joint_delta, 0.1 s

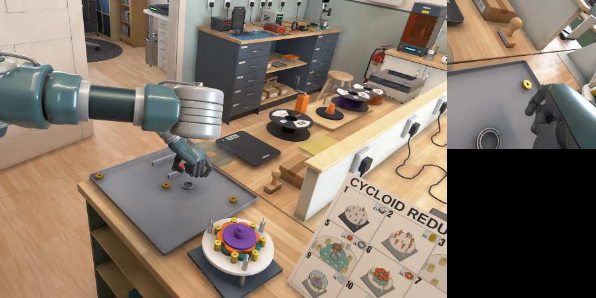R joints 86 37 -114 106 -129 91 -44, 521 -170 64, 0 0 -100, 53 -85 0, 31, tips 16 15 107, 16 78 108, 6 44 74, -10 40 66, -21 40 59. Torso joints 774. Base. Camera -46 -775 659, 65 56 -51, 70 -70 12

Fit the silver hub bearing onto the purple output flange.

R471455504452501498521501t500500500i500500500m500500500r500500500l500500500 B500500500
